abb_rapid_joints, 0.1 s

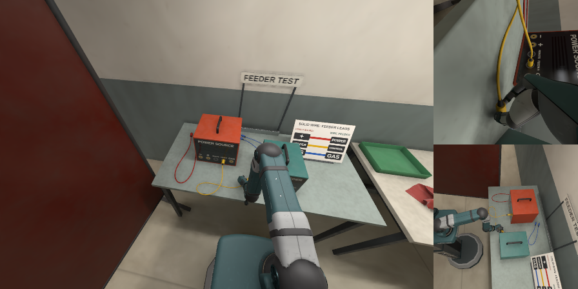R joints -11 76 110 -63 -61, 573 78 816, 60 -42 -68, 57 82 0, 10, tips 16 28 124, 15 61 126, 7 44 68. Torso joints 797. Base. Camera 18 189 1749, 67 13 -73, 19 -98 0
MoveAbsJ [-11.1,76.0,109.9,-62.8,-60.7], vmax, fine, tool0;
g_MoveTo 9.5;
Set_thumb [15.6,28.0,124.2];
Set_index [15.4,60.8,125.6];
Set_middle [6.7,44.2,68.0];
Set_torso [797.1];
Set_base [0.0,0.0,0.0];

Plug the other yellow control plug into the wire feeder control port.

MoveAbsJ [-11.1,76.0,109.8,-62.9,-60.6], vmax, fine, tool0;
g_MoveTo 0.0;
Set_thumb [15.7,32.9,123.4];
Set_index [16.3,56.8,124.1];
Set_middle [6.6,44.1,68.7];
